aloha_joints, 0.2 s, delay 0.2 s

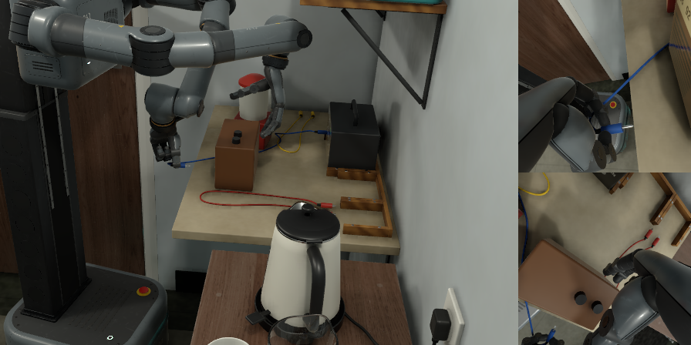R joints 84 24 -68 55 -100 106 -143, 532 3 193, -68 -27 -68, 71 -2 -70, 96, tips 17 -13 122, 29 106 123, 6 107 124, -18 107 121. L joints 97 14 -107 88 -75 74 38, 353 -64 35, 29 -16 -95, 60 -74 30, 0, tips 18 -33 108, 25 -54 109, 6 -46 62, -14 -43 56. Torso joints 687. Base. Camera 929 -1372 798, -23 85 -48, 96 28 5
[1.689, 0.240, -1.874, 1.543, -1.303, 1.299, 0.671, 0.00, 0.018, -0.033, 0.108, 0.025, -0.054, 0.109, 0.006, -0.046, 0.062, -0.014, -0.043, 0.056, 1.469, 0.416, -1.187, 0.962, -1.744, 1.842, -2.501, 1.00, 0.017, -0.013, 0.122, 0.029, 0.106, 0.123, 0.006, 0.107, 0.124, -0.018, 0.107, 0.121, 0.687, 0.000, 0.000, 0.000]

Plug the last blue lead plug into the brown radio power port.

[1.688, 0.239, -1.875, 1.540, -1.303, 1.299, 0.669, 0.00, 0.021, -0.042, 0.104, 0.024, -0.046, 0.104, 0.006, -0.046, 0.063, -0.013, -0.042, 0.057, 1.442, 0.416, -1.201, 0.969, -1.755, 1.813, -2.499, 1.00, 0.017, -0.013, 0.122, 0.029, 0.106, 0.124, 0.006, 0.107, 0.124, -0.018, 0.107, 0.122, 0.687, 0.000, 0.000, 0.000]
